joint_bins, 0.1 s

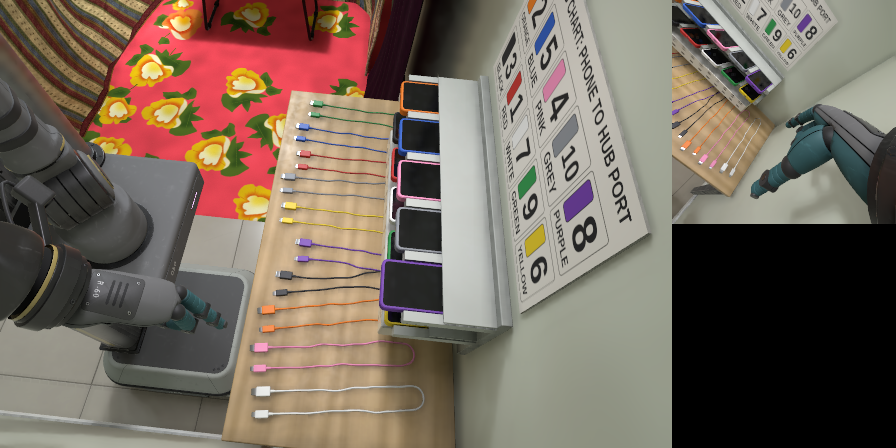R joints 43 -12 -9 94 28 75 -54, 328 -220 401, 1 0 -100, 100 0 1, 61, tips 13 -11 103, 13 89 104, 5 37 63. Torso joints 528. Base. Camera 489 -316 832, -1 46 -89, 99 10 4

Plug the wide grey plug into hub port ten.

128 127 127 128 128 129 127 192 128 128 128 128 128 128 128 128 128 128 137 131 128
